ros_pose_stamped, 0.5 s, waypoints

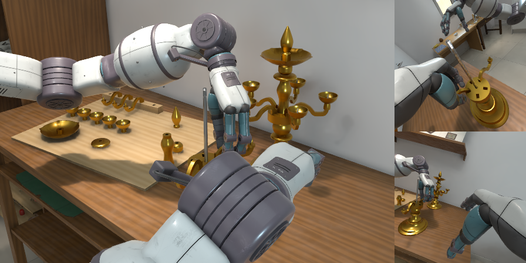R 603 -498 277, 29 43 -86, 88 23 41, 119, tips 21 -14 152, 30 130 154, 6 130 155. L 740 -175 200, -8 -6 -99, 8 100 -6, 21, tips 22 -37 153, 34 -79 155, 9 -78 154. Base. Camera 236 -939 664, 44 79 -42, 86 -50 -3
right_pose: {position: {x: 0.6026, y: -0.4975, z: 0.2772}, orientation: {x: -0.559, y: -0.785, z: -0.268, w: 0.008}}
right_gripper: {position: 0.1190}
right_thumb: {thumb_x: 0.0213, thumb_y: -0.0136, thumb_z: 0.1519}
right_index: {index_x: 0.0299, index_y: 0.1296, index_z: 0.1536}
right_middle: {middle_x: 0.0057, middle_y: 0.1303, middle_z: 0.1545}
left_pose: {position: {x: 0.7395, y: -0.1745, z: 0.2000}, orientation: {x: -0.039, y: -0.998, z: 0.030, w: 0.040}}
left_gripper: {position: 0.0213}
left_thumb: {thumb_x: 0.0216, thumb_y: -0.0367, thumb_z: 0.1531}
left_index: {index_x: 0.0336, index_y: -0.0786, index_z: 0.1547}
left_middle: {middle_x: 0.0091, middle_y: -0.0784, middle_z: 0.1544}
base: {forward: 0.0000, left: 0.0000, turn_left: 0.000}

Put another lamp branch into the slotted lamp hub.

right_thumb: {thumb_x: 0.0212, thumb_y: -0.0135, thumb_z: 0.1519}
right_index: {index_x: 0.0300, index_y: 0.1295, index_z: 0.1536}
left_pose: {position: {x: 0.7428, y: -0.1629, z: 0.2256}, orientation: {x: -0.035, y: -0.998, z: 0.030, w: 0.040}}
left_gripper: {position: 0.0260}
left_thumb: {thumb_x: 0.0217, thumb_y: -0.0346, thumb_z: 0.1531}
left_index: {index_x: 0.0336, index_y: -0.0810, index_z: 0.1547}
left_middle: {middle_x: 0.0091, middle_y: -0.0812, middle_z: 0.1545}
base: {forward: 0.0000, left: -0.0001, turn_left: 0.000}
